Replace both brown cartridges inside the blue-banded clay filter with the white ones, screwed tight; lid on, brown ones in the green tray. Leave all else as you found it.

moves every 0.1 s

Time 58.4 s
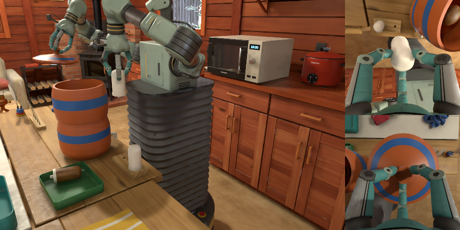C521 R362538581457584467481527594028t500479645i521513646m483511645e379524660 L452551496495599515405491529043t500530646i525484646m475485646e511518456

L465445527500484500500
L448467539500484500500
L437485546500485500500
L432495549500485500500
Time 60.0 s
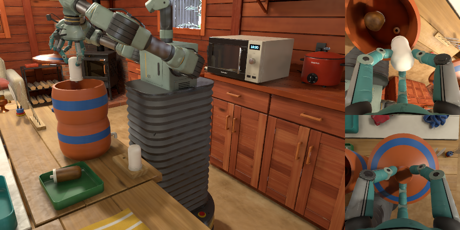C521 R362538581457584467480527594028t500479645i521513646m483511645e379524660 L400545532489599511402491484043t500529645i525484646m475485646e461510488

hold
hold
Lt500468484i459525469m540521472
hold
L503499498
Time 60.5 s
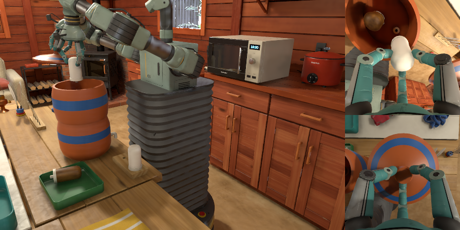C521 R361538581457584467481527594028t500479645i521513646m483511645e379524660 L400545532489599511402491484043t500529645i525484646m475485646e461510488

Ri458479465m541481464
L503499499
hold
L503498500
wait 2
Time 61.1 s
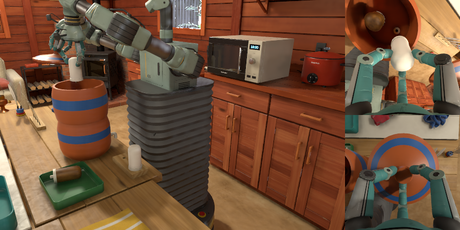C521 R361538581457584467480527594028t500479645i521513646m483511645e379524660 L400545532489599511402491484043t500529645i525484646m475485646e461510488

L500513496501500499500
L498530493502500498500e492527491
L497549491502500497500
L498557492
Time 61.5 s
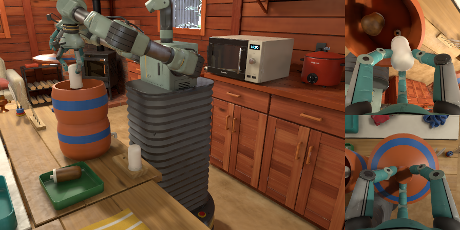C521 R361538582457584467481527594028t500479645i521513646m483511645e379524660 L399552530491599512402493484043t500529645i525484646m475485646e460516486

L500556495501500498500
L501550498
L502540500
L503531501
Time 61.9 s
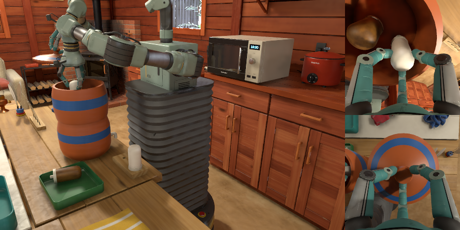C521 R361538581457584467480527594028t500479645i521513646m483511645e379524660 L398569529493599513401495484043t500529645i525484646m475485646e459528482

L502521500
L502513500500503501500
L502506499500509500500
L502503500500517500500
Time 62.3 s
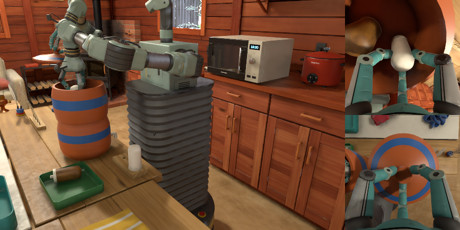C521 R362538582457584467481527594028t500479645i521513646m483511645e379524660 L398575530493599513401494489043t500529645i525484646m474485646e458532481

L501502499500523500500
L501502499501526500500t500469484i460525469m541520471
L501502499501520500500
hold
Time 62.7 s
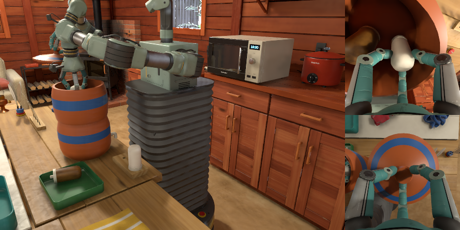C521 R361538581457584467480527594028t500479645i521513646m483511645e379524660 L398575530496599514401494511043t500529645i524484646m474485646e458530481

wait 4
Lt500483494i477514489m524511489
Lt500501500i499500500m501500500
L502493499498499499500i501500500m499500500
L503476500493496500500
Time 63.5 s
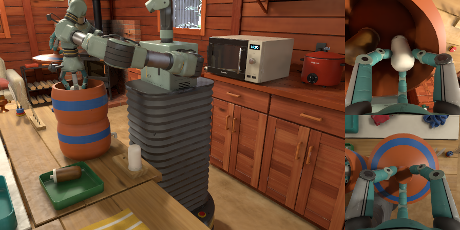C521 R361538581457584467480527594028t500479645i521513646m483511645e379524660 L398575529496599514401494515047t500531646i526483646m472484646e458530482

L504468501492482499500i499501500
L504471501495460498500e496484511
L504484501499440496500i501500500m501500500
L503494500502428495500t500501500m500499500
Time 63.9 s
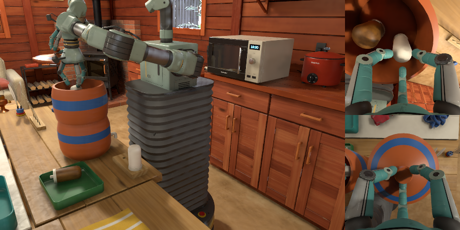C521 R361538582457584467481527594028t500479645i521513646m483511645e379524660 L399567529495600507400496492045t500530645i525484646m473485646e457524485

L502498499503423495500t500501501i502500500m499499500
L501499499504421495500t500502501
L502499500504420495500i501500500
L502499501504420495500e493517502
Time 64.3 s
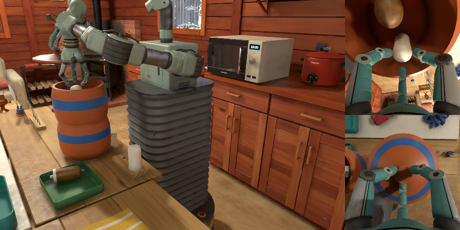C521 R361538581457584467481527594028t500479645i521513646m483511645e379524660 L399567529495600507438502422048t500532646i527483646m472484646e456527485

L502498501503420495500
L502498500503420495500
L502498500504420495500
L502499500504420495500
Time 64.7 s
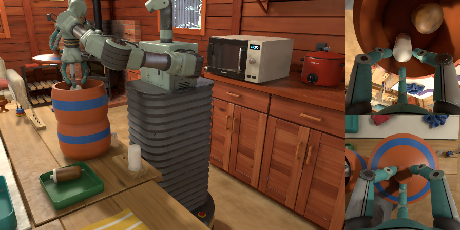C521 R361538581457584467480527594028t500479645i521513646m483511645e379524660 L399567529495600506530507405049t500532646i527483646m472484646e454532485

L502499500504420495500e493519504
L502499500504420495500
L502499500504421495500
L502499500504423495500
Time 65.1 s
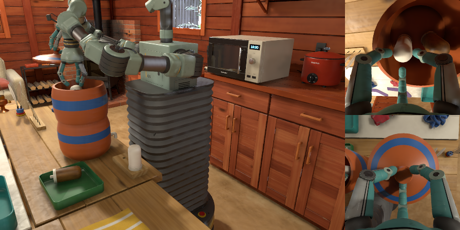C521 R361538581457584467481527594028t500479645i521513646m483511645e379524660 L399567529495600507592507461049t500532646i527483646m472484646e452537486

L502499500503436496500
L502499500502458497500
hold
hold
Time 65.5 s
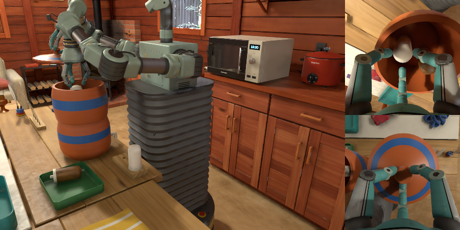C521 R361538581457584467481527594028t500479645i521513646m483511645e379524660 L399567529496600507599503516049t500532646i527483646m472484646e451540487

hold
hold
hold
L502502500t500493500i494504500m506504500
L502506500t500497499i497503499m504502499
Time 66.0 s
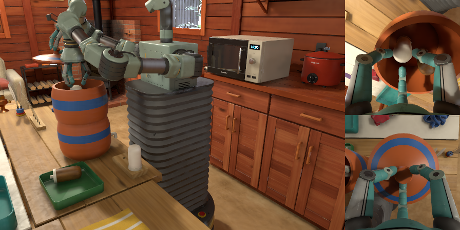C521 R361538581457584467480527594028t500479645i521513646m483511645e379524660 L399567529496600507598503517042t500529646i525485646m474485646e451540487

L502509500t500486495i483510493m517510493
L502510500t500496501i497502501m503502501
L502508500500503501500t500500502m500500502
L503508501499509501500t500501503i506497504m498499504
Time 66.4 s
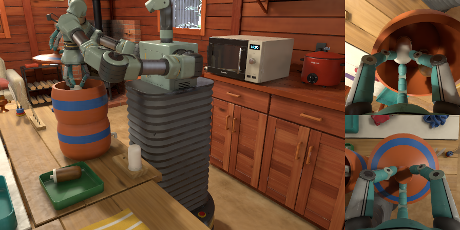C521 R362538581457584467480527594028t500479645i521513646m483511645e379524660 L399569529495600506599504516029t500524646i519489646m482490644e451542487

L502508501498529501500t500496499i497502499m501501501e503498497
L502508501498550502500i495503498m502501500e505490495
L502508501497566503500
L502508500497574503500
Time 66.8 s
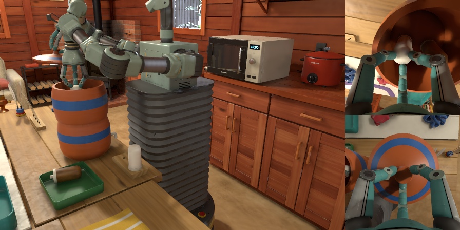C521 R361538582457584467480527594028t500479645i521513646m483511645e379524660 L399569529494600506597507477028t500522646i519488645m481490644e452539486

L503508500497576503500
L502508500496577503500
L502508500496578504500t500496498i495505498m505501499
L502508500496578504500i494506498m507502498
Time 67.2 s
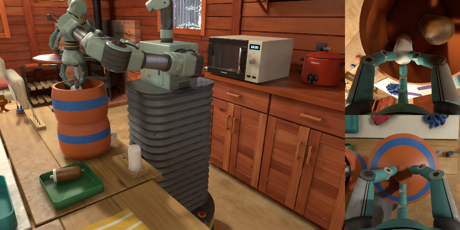C521 R362538582457584467481527594028t500479645i521513646m483511645e379524660 L399569530495600507549508413028t500521645i518487644m480491644e454533485

L502508500496578504500t500495498i493507498m508502498
L502508499496578505500t500494498i493507498m510503497e503492499
L501508499496578505500t500498499i497504500m505500499e502494500
L501508499496578505500
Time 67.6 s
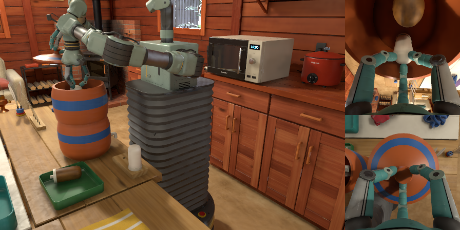C521 R362538582457584467480527594028t500479645i521513646m483511645e379524660 L399569530495600507459504409026t500522645i516488643m481492644e456529484

L501508499496578505500
L500508499496578505500
L500508499496578506500
L500508500496578506500m503499500
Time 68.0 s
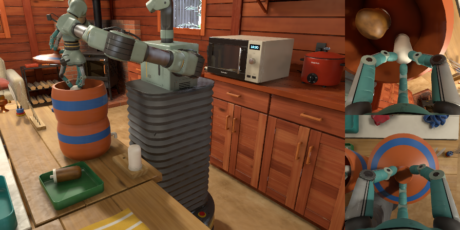C521 R362538581457584467480527594028t500479645i521513646m483511645e379524660 L399569529496600507405498468025t500522645i516489643m482492644e457524485

L500508500496578506500i498503501
Ri459479466m541482463 L500508501496578505500e501498500
L500508501496578505500t500497500i496503500m504500500
L501509501497578505500t500497500i495503500m504500500
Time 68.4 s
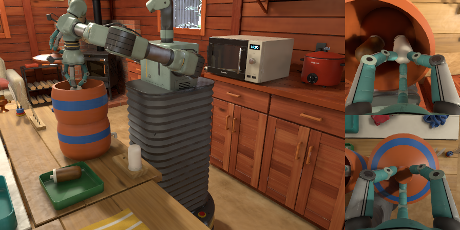C521 R362538581457584467480527594028t500479645i521513646m483511645e379524660 L399569529495600506413493548022t500519644i517490644m483492643e458521485

L501509501497578505500t500499500i496503500m503499501
L501509501497578505500i497502500m501499501
L501509501496578505500i496503500m502499501
L501509501496579505500
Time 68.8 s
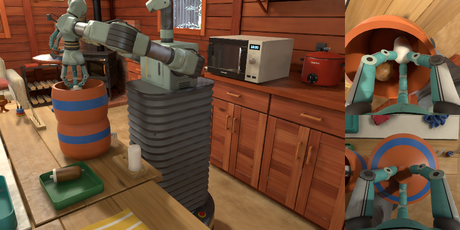C521 R362538581457584467480527594028t500479645i521513646m483511645e379524660 L399569529495600506467492594022t500518644i518489645m484493642e459518485

L501509501496579504500
L502509502497579504500
L502509502497578504500i495503498
L502509501497578504500t500499500i494504497m502500501e498504500
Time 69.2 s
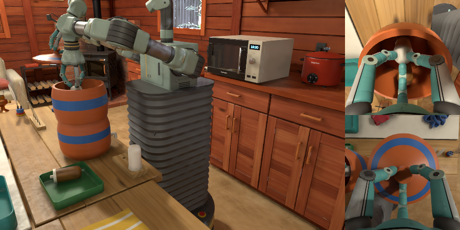C521 R361538581457584467481527594028t500479645i521513646m483511645e379524660 L399569529495600506556498583021t500518644i517490645m485491642e460515486

L503509501496578504500t500498500i493504497m503501500e498504500
L502509501496574504500t500500501i496503499m501501502
L502509501497555503500
L502509500499533502500t500502501
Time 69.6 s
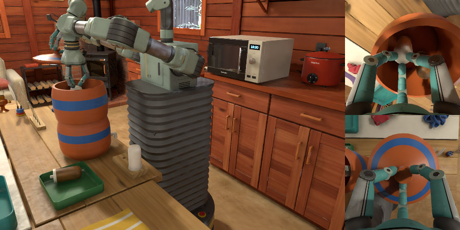C521 R362538582457584467480527594028t500479645i521513646m483511645e379524660 L399569529495600506597504525020t500517643i516490645m485490644e460514487

hold
Lm501501500
L503510501500502499500
hold
L503508500i498502499
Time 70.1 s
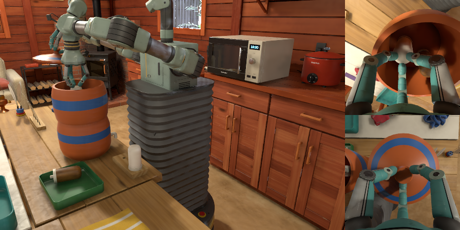C521 R362538581457584467480527594028t500479645i521513646m483511645e379524660 L398569529494600506598505517020t500517643i516490645m485490643e461514486

Ri458480466m541481463 L503500500500498499500t500504502i500501499m498500501
L503493500501493499500t500508503i505498501m494497503
L503491500502474498500t500511503i508496501m491496503
L503491501503452497500t500508502i508496502m490495503
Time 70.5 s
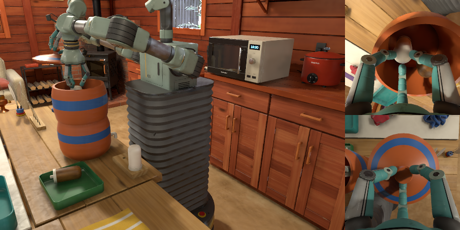C521 R361538581457584467481527594028t500479645i521513646m483511645e379524660 L399568529495600507597503525031t500524646i520489645m480488646e461513487

L503493501503433496500m495497501
L503496501503424495500
L502498500504420495500
L502499500504419495500
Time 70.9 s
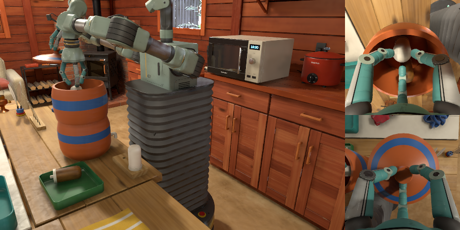C521 R362538581457584467480527594028t500479645i521513646m483511645e379524660 L399567530495600506554497584040t500528647i524486647m475486646e461513487

L501500499504418495500e495510499
L502499499504418495500
L502499500504417495500
L502499500504417495500
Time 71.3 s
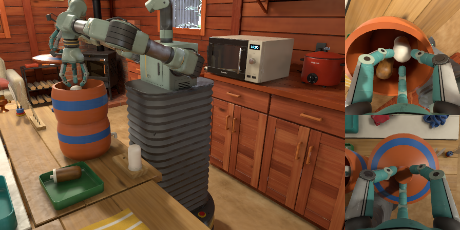C521 R361538581457584467480527594028t500479645i521513646m483511645e379524660 L399567529495600507459492591041t500528647i524486647m475485646e460516486

L502499500504418495500
L502499500504418495500e495512499
L502499500504418495500
L502499500504418495500
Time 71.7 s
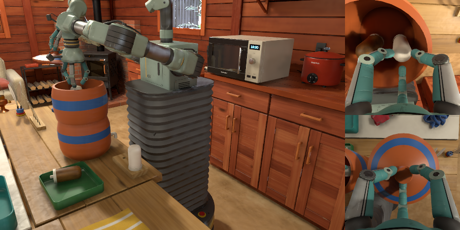C521 R361538581457584467480527594028t500479645i521513646m483511645e379524660 L399567529495600507404493525041t500528647i524486647m475485646e459519485

L502499500504418495500
L502499500504418495500
L502498500504418494500
L502499500504418494500e493514501
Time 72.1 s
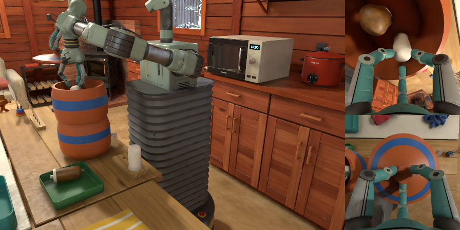C521 R361538581457584467481527594028t500479645i521513646m483511645e379524660 L399567529495600507419500442041t500528647i524486647m475485646e458522485

L502499500504418494500
L502499500504418495500
L502499500504418495500
L502498500504418495500
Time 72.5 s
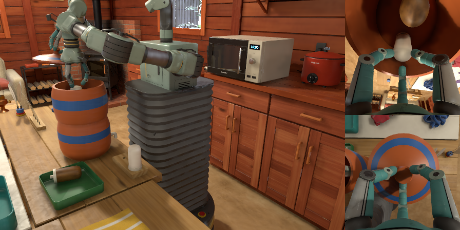C521 R361538581457584467480527594028t500479645i521513646m483511645e379524660 L399567529495600507483506402041t500528647i524486647m475485646e457526485

L502499500504418495500e493517502
L502499500504417495500
L502499500504417494500
L502499500504419494500
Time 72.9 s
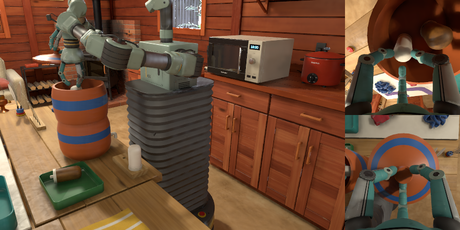C521 R361538581457584467481527594028t500479645i521513646m483511645e379524660 L399567529495600507574508433041t500528647i524486647m475485646e455531485

L502499500503429495500
L502499500502440496500
L502499500502449497500e494516504
L502499500502459498500e491521506
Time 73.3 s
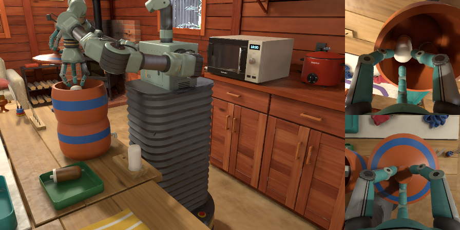C521 R361538581457584467480527594028t500479645i521513646m483511645e379524660 L399567529495600506600505493041t500528647i524486647m475485646e453534486

L502498500501473499500
L502498500501486499500
hold
hold
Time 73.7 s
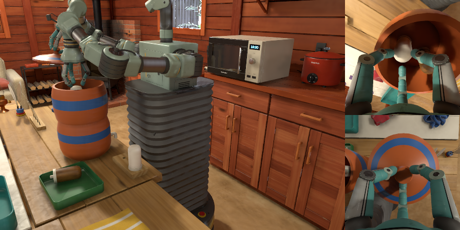C521 R361538581457584467480527594028t500479645i521513646m483511645e379524660 L399567529496600507599504510041t500528647i524486647m475485646e452539487

hold
L502508500t500497500i497502500m502502500
L502516500t500495500i495502500m504503500
L502517500500503501500t500495500i495503500
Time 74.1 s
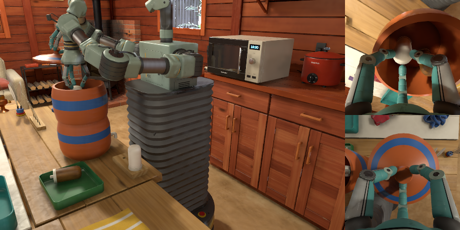C521 R361538581457584467480527594028t500479645i521513646m483511645e379524660 L399570530496600507599504510034t500525647i521488647m478487646e452540487

L502510500499509501500t500496500m504502500
L502506500498529502500t500495498i493504497m507504497e500503500
L501506499497550503500i493505497
L501506499497566504500
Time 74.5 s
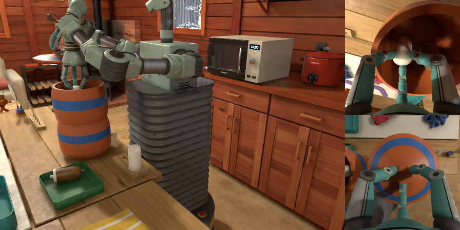C521 R362538582457584467481527594028t500479645i521513646m483511645e379524660 L399570530495600506598507479033t500524646i520487646m478487646e452541486

L501506499497574504500
L501506499496576504500
L501506499496577504500i495506498m508503498
L501506500496578505500
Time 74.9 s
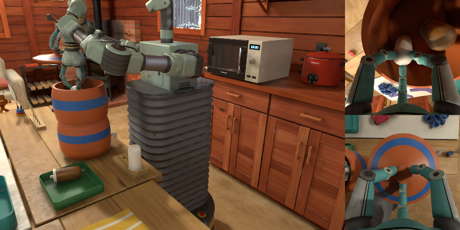C521 R362538581457584467480527594028t500479645i521513646m483511645e379524660 L399570529495600506560508421032t500524646i519487646m478488646e454536485

L501506500496578505500e503492498
L501506500496578505500i496506498m507502498
L501506500496578505500
L501506500496578505500
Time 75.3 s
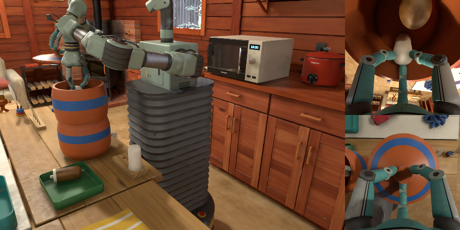C521 R362538581457584467480527594028t500479645i521513646m483511645e379524660 L399570529495600506482505402032t500524646i519487645m478489646e455531484

L501506500496578505500
Ri458481466m540480463 L502506500496578505500i495504499m506502498
L502506500496578505500
L501506500497578505500i495504499
